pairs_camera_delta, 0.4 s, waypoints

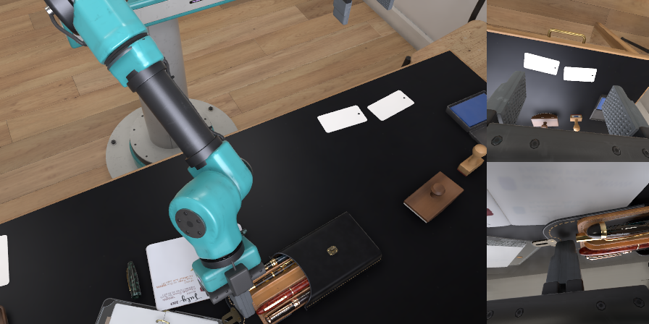R 0 230 756, 30 87 40, 85 -43 31, 0. L 235 -304 917, 0 59 81, 90 -36 26, 94. Camera 774, 0 -59 -81

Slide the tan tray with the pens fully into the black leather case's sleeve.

R: position x=+13 y=-6 z=+5 rotation rx=+0.6 ry=-0.5 rz=+0.4 grip=+1 | L: position x=+0 y=+0 z=+0
